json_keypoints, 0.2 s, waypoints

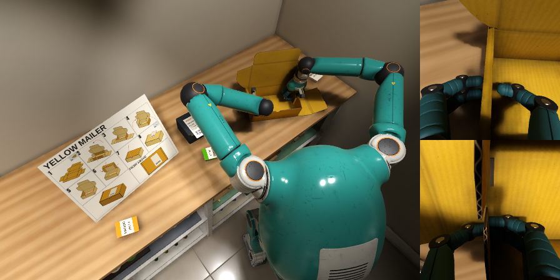R 560 -132 4, 11 0 -99, -3 100 0, 0, tips 0 -10 127, 12 5 130, -12 5 129. L 535 90 21, 67 0 -75, -1 -100 -1, 20, tips 0 19 129, 12 -18 131, -12 -19 130. Base. Camera -214 411 976, 52 -9 -85, -17 -98 0
{"right": {"points": [547.1, -132.0, 123.5, 560.4, -141.9, 4.2, 559.8, -121.9, 4.2], "thumb": [0.0, -10.5, 127.4], "index": [11.5, 4.6, 129.9], "middle": [-11.5, 4.6, 129.4]}, "left": {"points": [455.6, 90.2, 110.6, 535.2, 70.1, 20.7, 535.7, 110.5, 21.3], "thumb": [0.0, 19.1, 129.1], "index": [11.5, -18.3, 130.5], "middle": [-11.5, -18.6, 130.2]}, "base": [0.0, 0.0, 0.000]}

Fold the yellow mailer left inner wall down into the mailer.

{"right": {"points": [547.9, -131.8, 112.8, 560.1, -142.2, -6.6, 559.5, -122.2, -6.7], "thumb": [0.0, 2.6, 120.4], "index": [11.5, -6.4, 123.9], "middle": [-11.5, -5.4, 123.4]}, "left": {"points": [477.9, 93.7, 109.5, 557.7, 73.9, 20.3, 558.7, 108.9, 20.3], "thumb": [0.0, 14.1, 129.1], "index": [11.5, -14.3, 130.5], "middle": [-11.5, -14.6, 130.2]}, "base": [0.0, -0.1, 0.000]}
